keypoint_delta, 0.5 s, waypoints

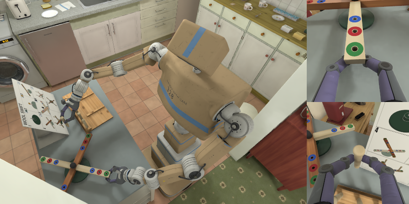R -527 931 561, -48 62 -62, -80 -1 61, 10, tips 0 -13 145, 0 13 146. L -248 1063 281, -81 56 17, 21 0 98, 0, tips 0 6 145, 0 -5 146. Base. Camera 1100, 1 80 60, 100 -1 0

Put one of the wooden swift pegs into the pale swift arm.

R541500399526499489538499471t500527485i500460474 L500500500t500487494i500520490 B500500500
